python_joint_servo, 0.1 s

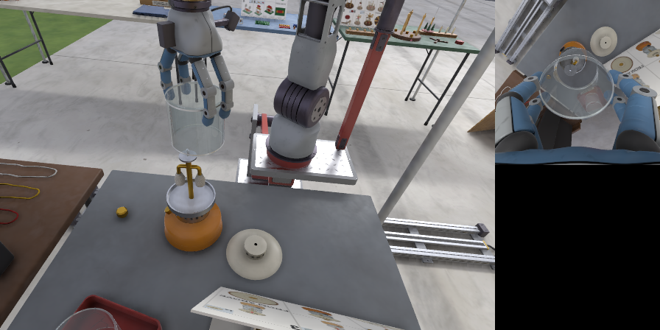R joints 38 -2 104 0 79 -87, 615 -244 383, 0 1 -100, 66 75 1, 92, tips 18 -56 147, 18 52 147, -18 53 147, -18 -55 147. Torso joints 346. Base. Camera 1047 -144 623, -75 0 -66, -6 99 8
arm.servo_j([0.668, -0.043, 1.818, 0.007, 1.375, -1.523])
arm.gripper.move(0.092)
arm.move_thumb(0.018, -0.056, 0.147)
arm.move_index(0.018, 0.052, 0.147)
arm.move_middle(-0.018, 0.053, 0.147)
arm.move_ring(-0.018, -0.055, 0.147)
torso.move(0.346)
base.move(0.000, 0.000, 0.000)

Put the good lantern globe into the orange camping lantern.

arm.servo_j([0.707, -0.013, 1.816, 0.000, 1.344, -1.560])
arm.gripper.move(0.077)
arm.move_thumb(0.018, -0.045, 0.148)
arm.move_index(0.018, 0.031, 0.147)
arm.move_middle(-0.018, 0.031, 0.147)
arm.move_ring(-0.018, -0.031, 0.147)
